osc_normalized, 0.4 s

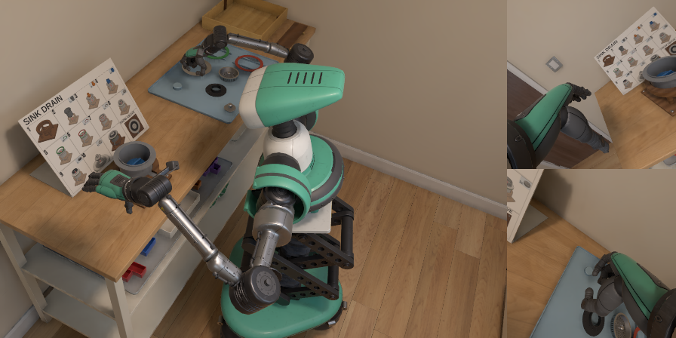R 486 -434 152, 1 1 -100, 93 -36 0, 15, tips 18 26 106, 17 68 107, 6 43 74, -10 40 66, -22 39 60. L 517 328 270, 32 -13 -94, -87 35 -34, 96, tips 15 12 123, 21 -106 124, 4 -106 125, -13 -107 122, -28 -104 102. Base. Camera 118 1066 1235, 4 -69 -72, -98 -15 10

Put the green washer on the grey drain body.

[-0.093, -0.541, -0.168, 0.004, 0.012, -0.071, 0.70, 0.000, 0.000, 0.000, 0.000, 0.000, 0.000, 0.000, 0.000, 0.000, 0.000, 0.000, 0.000, 0.000, 0.000, 0.000, 0.000, 0.000, 0.000, 0.000, 0.000, 0.000, -1.00, 0.000, 0.000, 0.000, 0.000, 0.000, 0.000, 0.000, 0.000, 0.000, 0.000, 0.000, 0.000, 0.000, 0.000, 0.000, 0.000, 0.000, 0.000]
